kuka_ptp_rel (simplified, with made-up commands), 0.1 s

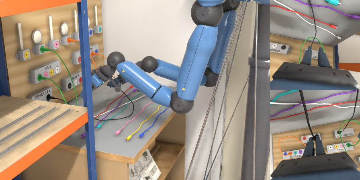R joints -39 6 108 -37 -65 40, 566 25 138, 87 0 -50, 0 100 0, 11. L joints -1 8 116 -3 -80 4, 605 217 144, 69 4 -72, -6 100 0, 24. Torso joints 612. Base. Camera -215 1583 690, 37 -87 -32, -92 -39 -2

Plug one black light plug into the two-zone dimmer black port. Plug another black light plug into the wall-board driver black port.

R: GRIP(0.0)
L: PTP_REL {A1 -0.26, A2 0.23, A3 0.50, A4 -2.22, A5 -0.77, A6 2.40}
